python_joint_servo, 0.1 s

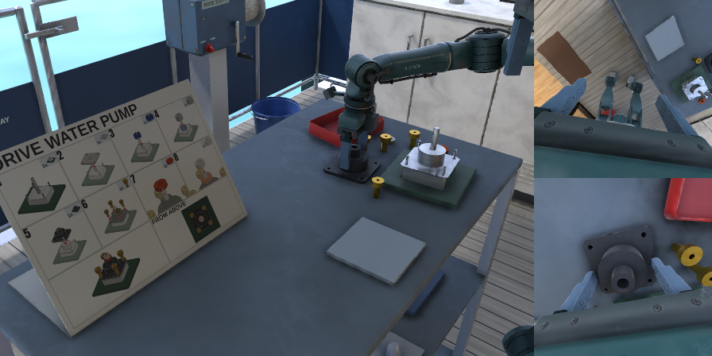R joints 71 48 -72 64 -104 88 51, 557 -396 898, 0 -1 -100, -60 -80 1, 87. L joints 120 18 -82 68 -68 115 -123, 472 89 1267, 0 0 -100, 0 -100 0, 110. Torso joints 416. Base. Camera 860 672 1510, -8 -85 -53, -100 9 1
right.servo_j([1.237, 0.837, -1.262, 1.110, -1.806, 1.529, 0.894])
right.gripper.move(0.087)
left.servo_j([2.089, 0.311, -1.440, 1.188, -1.188, 2.005, -2.146])
left.gripper.move(0.110)
torso.move(0.416)
base.move(0.000, 0.000, 0.000)

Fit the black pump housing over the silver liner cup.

right.servo_j([1.221, 0.832, -1.265, 1.102, -1.811, 1.507, 0.892])
